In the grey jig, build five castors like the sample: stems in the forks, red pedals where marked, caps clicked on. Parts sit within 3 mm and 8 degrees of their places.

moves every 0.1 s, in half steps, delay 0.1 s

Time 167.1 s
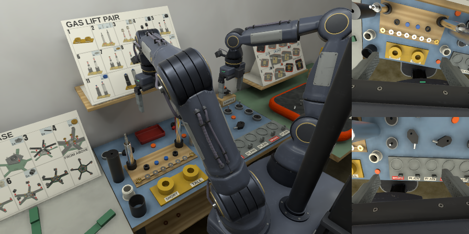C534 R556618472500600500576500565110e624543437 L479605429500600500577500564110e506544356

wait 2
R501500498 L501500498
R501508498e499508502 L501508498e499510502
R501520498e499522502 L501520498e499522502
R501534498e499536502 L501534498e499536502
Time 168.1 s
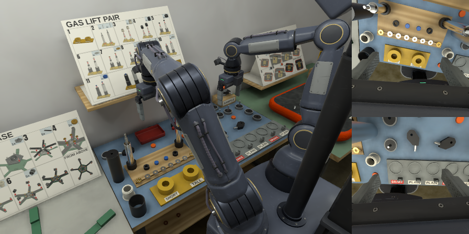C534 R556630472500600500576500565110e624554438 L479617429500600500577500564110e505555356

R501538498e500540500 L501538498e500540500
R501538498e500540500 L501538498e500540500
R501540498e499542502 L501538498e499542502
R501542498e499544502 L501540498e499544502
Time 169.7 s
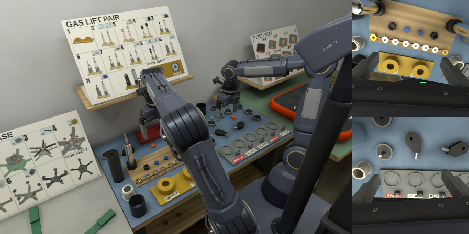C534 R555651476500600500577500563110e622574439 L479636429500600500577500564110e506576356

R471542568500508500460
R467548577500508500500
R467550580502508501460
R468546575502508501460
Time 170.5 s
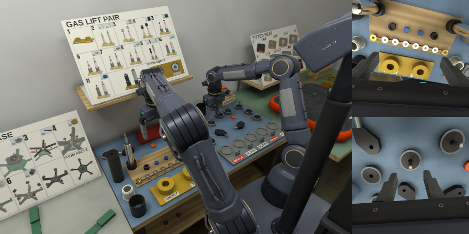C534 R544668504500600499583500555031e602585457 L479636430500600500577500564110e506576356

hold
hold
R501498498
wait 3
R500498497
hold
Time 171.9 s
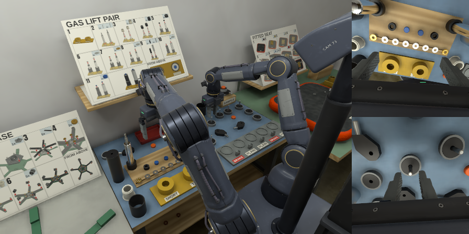C534 R543671504500600500583500555030e601586458 L479636429500600500577500564110e506576356

R500536500
R500524500
R501514498
R501506498
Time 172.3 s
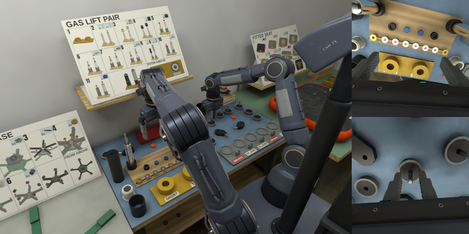C534 R543677504500600500583500555030e600587460 L479636429500600500577500564110e506576356

hold
hold
R501498498500502500470
hold
hold
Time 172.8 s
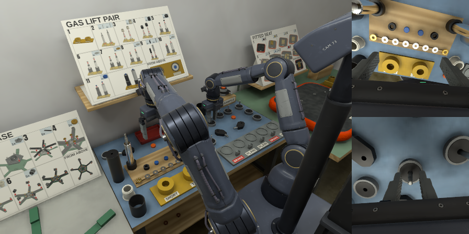C534 R543677504500600500584500554026e600587460 L479636429500600500577500564110e506576356

hold
hold
hold
R501490498
R502472497
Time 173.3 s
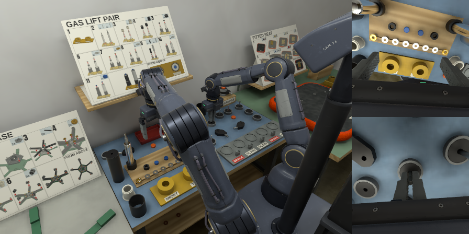C534 R543677504500600500584500554007e600587460 L479636429500600500577500564110e506576356

R503462482
R508464459
R515472432
R521480409
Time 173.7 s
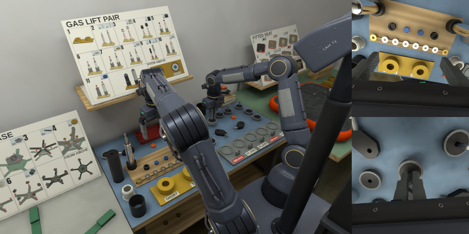C534 R544671499500600500584500554007e604582454 L479636429500600500577500564110e506576356

R523486396
R523490393
R524492392
R525496390
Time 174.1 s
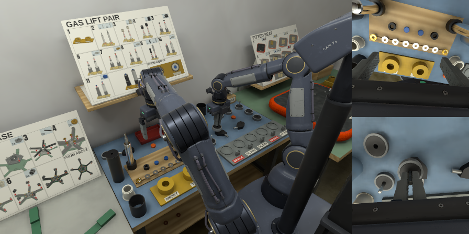C534 R548668477500600500584500554007e613576444 L479636429500600500577500564110e506576356

R524500392
R522502398
R519506415
R514508436
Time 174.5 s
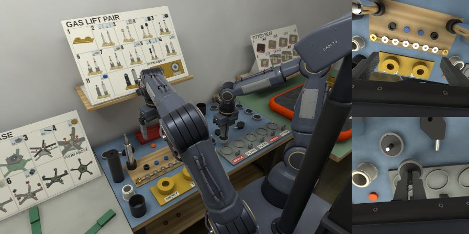C534 R552668457500600500584500554007e620574438 L479636429500600500577500564110e506576356

R509508460
hold
R501500496
hold
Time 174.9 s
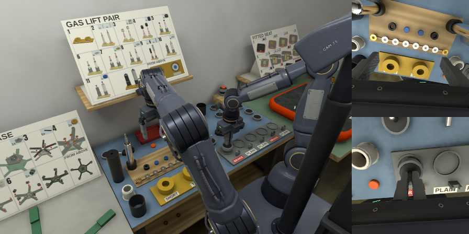C534 R554670448500600500584500554007e622573436 L479636429500600500577500564110e506576356

R501498498
R501502498
R501508498
R500512497
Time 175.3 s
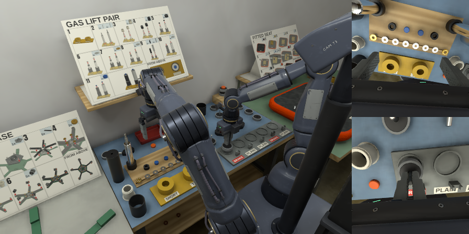C534 R554671448500600500584500554007e621573436 L479636429500600500577500564110e506576356

R501514498
R501512498
R500512500
R500510500
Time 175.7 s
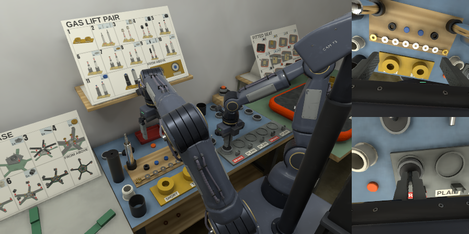C534 R554674448500600500584500554007e619573437 L479636429500600500577500564110e506576356

hold
hold
R501500498500498500514
hold
hold
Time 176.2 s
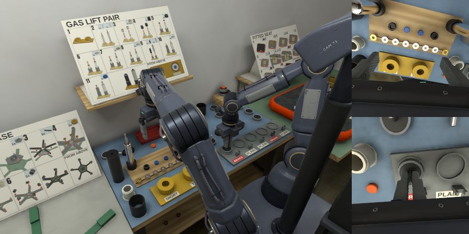C534 R554674448500600500584500555007e619573437 L479636429500600500577500564110e506576356

hold
hold
hold
R503496500
R503476500
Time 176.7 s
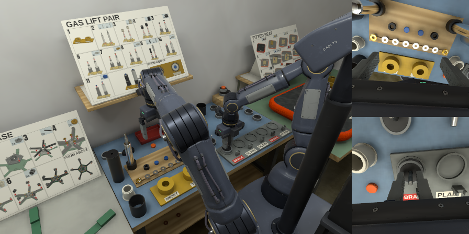C534 R554674448500600500583500555021e619573437 L479636429500600500577500564110e506576356

R500454500
R497446500
R494450505500500500509
R480474520
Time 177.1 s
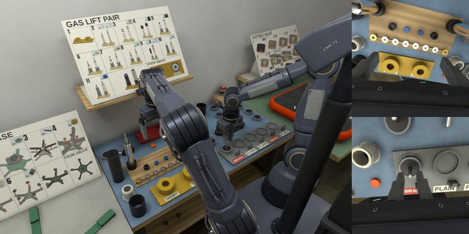C534 R554666448500600500583500555021e623573435 L479636429500600500577500564110e506576356

R465498539
R446518557
R439524564502500501500
R446522557
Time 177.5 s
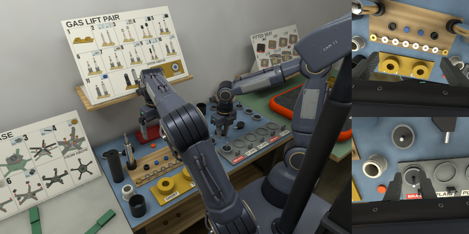C534 R545666458500600500583500555030e612575441 L479636429500600500577500564110e506576356

R463514537
R482506519
hold
hold
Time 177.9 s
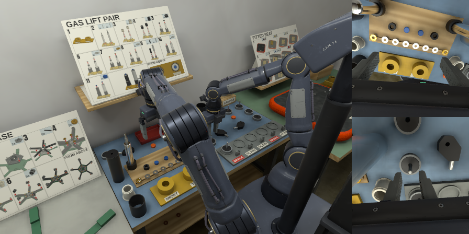C534 R538669465500600500583500555030e606577444 L479636429500600500577500564110e506576356

hold
R500516500
R500534500
R501538498
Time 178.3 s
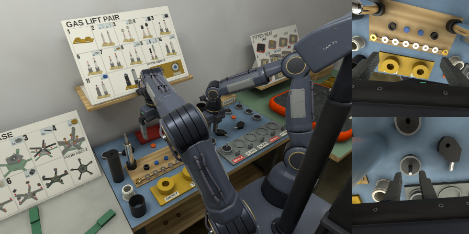C534 R538671465500600500583500555030e605577445 L479636429500600500577500564110e506576356

R501532498500502500500
R501520498
R501510498500500500500
R501502498
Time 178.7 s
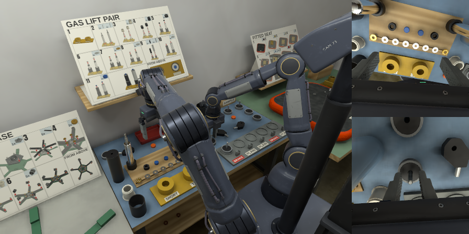C534 R538677465500600500584500554030e603578446 L479636429500600500577500564110e506576356

hold
hold
R501498498500500500470
hold
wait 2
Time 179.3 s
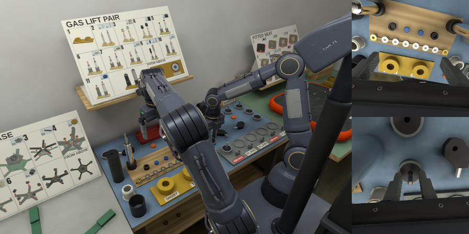C534 R538677465500600500584500555030e603578446 L479636429500600500577500564110e506576356

hold
hold
hold
hold
R503490500
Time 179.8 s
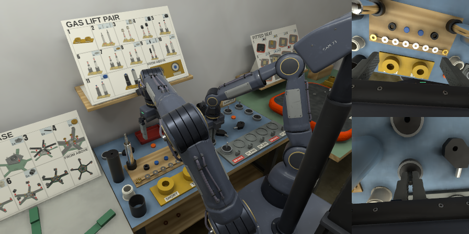C534 R538677465500600500584500555007e603578446 L479636429500600500577500564110e506576356

R504472498
R518460496
R541460490
R569468486
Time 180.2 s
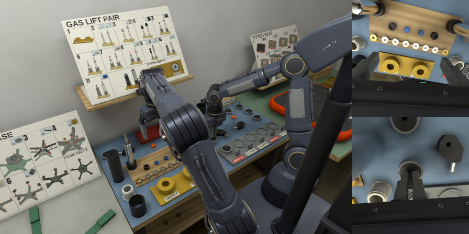C534 R542671464500600500584500555007e609576443 L479636429500600500577500564110e506576356

R592476485
R601488484
R601498484
R585506485
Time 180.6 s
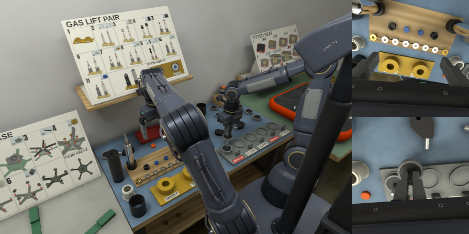C534 R562668461499600500584500555007e627573434 L479636429500600500577500564110e506576356

R564510487
R537510493
R517506497
R504500498
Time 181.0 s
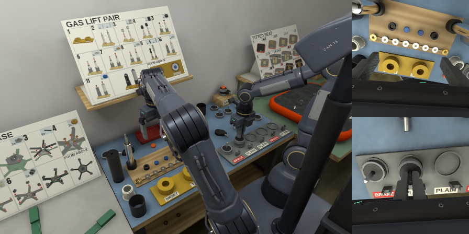C534 R571670459500600500584500555007e634573430 L479636429500600500577500564110e506576356

hold
hold
R501506498
R500512497
R501514498
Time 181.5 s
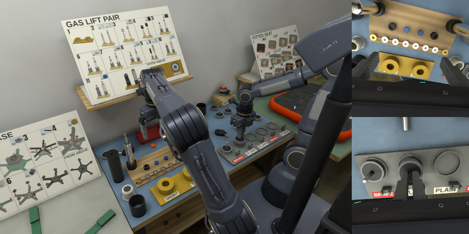C534 R571671459500600500584500555007e633573431 L479636429500600500577500564110e506576356

R500512500
R500512500
R501512498
hold
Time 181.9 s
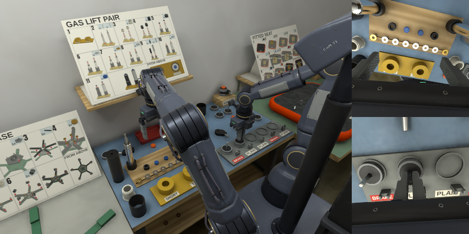C534 R571674459500600500584500555007e631573432 L479636429500600500577500564110e506576356

R501502498
hold
hold
R501500498500500500514
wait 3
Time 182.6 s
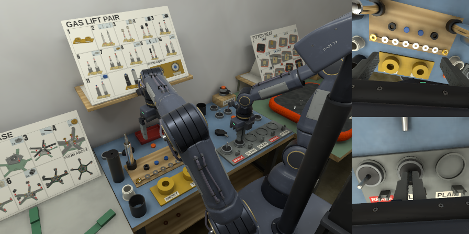C534 R571674459500600500584500555007e631573432 L479636429500600500577500564110e506576356

hold
hold
R501488498
R501470498
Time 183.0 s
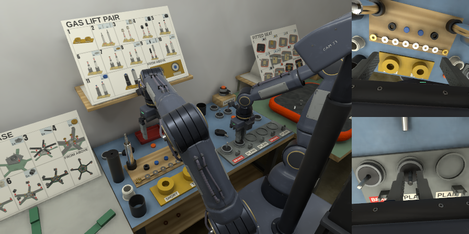C534 R571674459500600500584500555021e632573432 L479636429500600500577500564110e506576356

R500454500
R498446503
R496456516
R490476537
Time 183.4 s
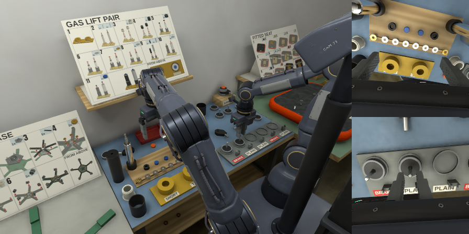C534 R571665460500600500584500555021e635574429 L479636429500600500577500564110e506576356

R487492562500500500509
R482502583
R480506596
R477508600
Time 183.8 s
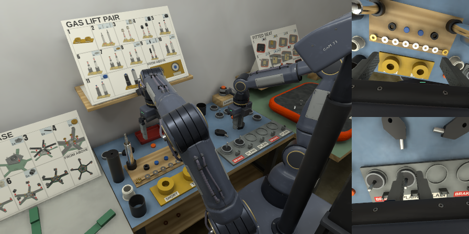C534 R568664474500600500584500555021e626574437 L479636429500600500577500564110e506576356

R479508598
R477508600
R478508602
R479510601
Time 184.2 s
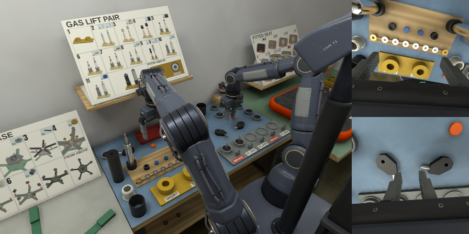C534 R563666496500600500584500555030e615578448 L479636429500600500577500564110e506576356

R478510595
R478508595
R481508580
R486506557
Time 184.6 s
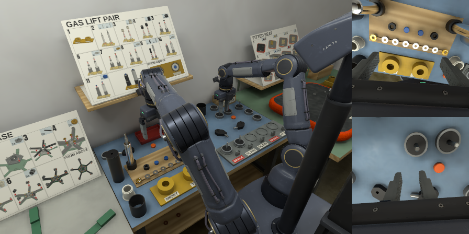C534 R559668517500600499584500555030e605587460 L479636430500600500577500564110e506576356

R491502533
hold
hold
R501498498
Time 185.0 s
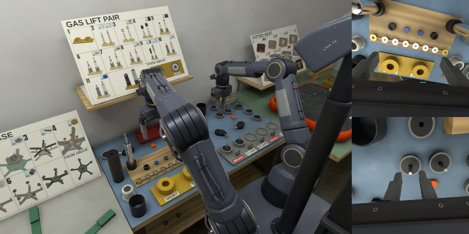C534 R557669523500600500584500555030e603589463 L479636430500600500577500564110e506576356

hold
R500508500
R500526500
R501536498
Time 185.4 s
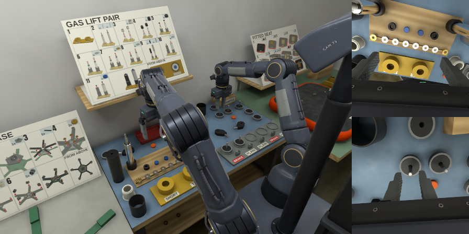C534 R557671523500600500584500555030e603590464 L479636429500600500577500564110e506576356

R501534498
R501526498
R501516498e503508510
hold
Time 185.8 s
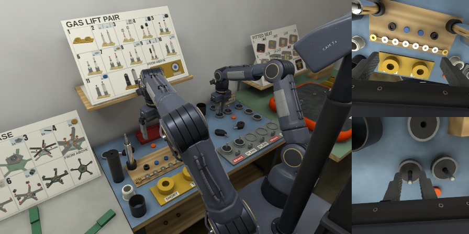C534 R557677524500600500584500555030e602591465 L479636430500600500577500564110e506576356

hold
hold
R500498497500500500470
hold
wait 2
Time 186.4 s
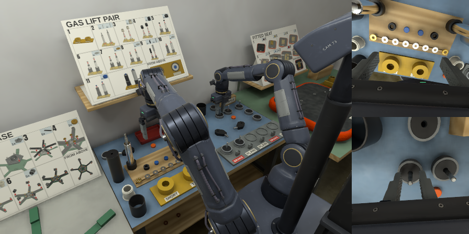C534 R557677523500600500584500555021e603591465 L479636430500600500577500564110e506576356

hold
hold
R501488498
R504470495
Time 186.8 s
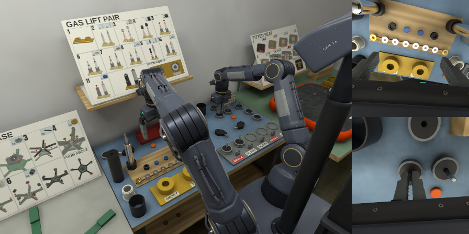C534 R557677523500600500584500555007e603591465 L479636430500600500577500564110e506576356

R511462481
R525464459
R541474433
R552482414
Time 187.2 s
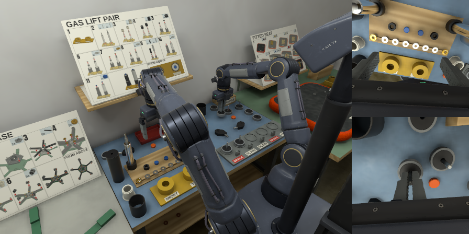C534 R560670518500600500584500555007e609585458 L479636430500600500577500564110e506576356

R559488402
R560490400
R559492402
R559494402
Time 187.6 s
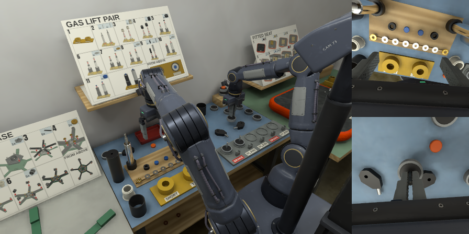C534 R572668497500600501584500555007e623576443 L479636429500600500577500564110e506576356

R560498400
R556502405
R549506419
R536508440
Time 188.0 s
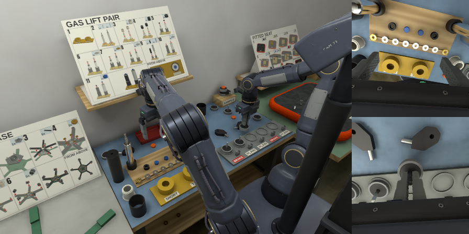C534 R584669477500600501584500555007e637574428 L479636429500600500577500564110e506576356

R523506462
R510502483
hold
hold
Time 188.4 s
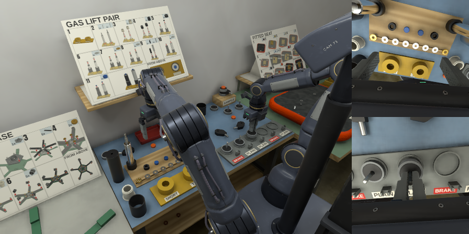C534 R588670470500600500584500555007e640574424 L479636429500600500577500564110e506576356

hold
R498506499
R498512499
R501514498
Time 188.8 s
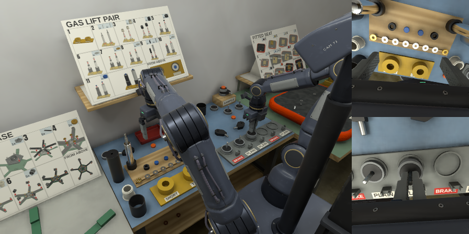C534 R588671470500600500584500555007e639574425 L479636430500600500577500564110e506576356

R501512498
R501512498
R500510500
R500506500
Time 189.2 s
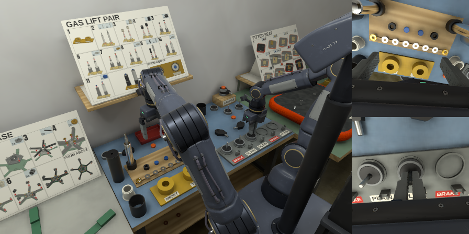C534 R588674470500600500584500555007e638574426 L479636429500600500577500564110e506576356

hold
hold
R501500498500500500514
hold
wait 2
